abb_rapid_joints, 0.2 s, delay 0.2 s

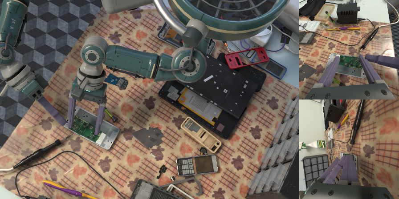R joints 49 9 -37 50 -97 62 22, 471 28 39, 20 81 -56, -14 -54 -83, 0. L joints 59 20 -76 97 -159 93 85, 454 91 44, 62 17 -76, 27 -96 0, 63. Torso joints 456. Camera 600 310 1056, -28 -10 -95, -50 87 6
T_ROB_R: MoveAbsJ [49.5,9.2,-37.3,50.4,-96.7,62.2,21.9], vmax, fine, tool0;
T_ROB_R: g_MoveTo 0.0;
T_ROB_L: MoveAbsJ [59.1,19.5,-76.4,96.9,-158.8,92.9,85.4], vmax, fine, tool0;
T_ROB_L: g_MoveTo 63.0;
Set_torso [455.8];

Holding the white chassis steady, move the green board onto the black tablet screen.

T_ROB_R: MoveAbsJ [48.6,8.7,-37.4,49.5,-96.5,61.3,20.5], vmax, fine, tool0;
T_ROB_R: g_MoveTo 0.1;
